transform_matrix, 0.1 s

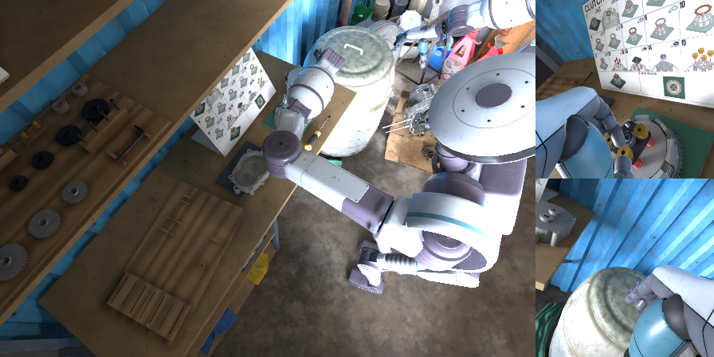R 299 -653 151, 0 0 -100, 94 -35 0, 119, tips 21 -14 152, 30 130 154, 6 130 155. L 646 -245 96, 0 1 -100, -66 -75 -1, 4, tips 24 -40 133, 27 -76 135, 9 -54 91. Base. Camera 324 556 1185, 23 -37 -90, -89 -44 -5
right matrix: 0.350 0.937 -0.005 0.299 0.937 -0.350 -0.003 -0.653 -0.005 -0.003 -1.000 0.151; gripper: 0.119; thumb: 0.021 -0.014 0.152; index: 0.030 0.130 0.154; middle: 0.006 0.130 0.155
left matrix: 0.749 -0.662 0.000 0.646 -0.662 -0.749 0.012 -0.245 -0.008 -0.009 -1.000 0.096; gripper: 0.004; thumb: 0.024 -0.040 0.133; index: 0.027 -0.076 0.135; middle: 0.009 -0.054 0.091
base: 0.000 0.000 0.000

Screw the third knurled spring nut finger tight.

right matrix: 0.349 0.937 -0.005 0.299 0.937 -0.350 -0.003 -0.654 -0.005 -0.003 -1.000 0.151
left matrix: 0.670 -0.743 0.002 0.647 -0.743 -0.669 0.012 -0.245 -0.008 -0.009 -1.000 0.096; gripper: 0.000; thumb: 0.025 -0.044 0.131; index: 0.027 -0.072 0.134; middle: 0.009 -0.054 0.087
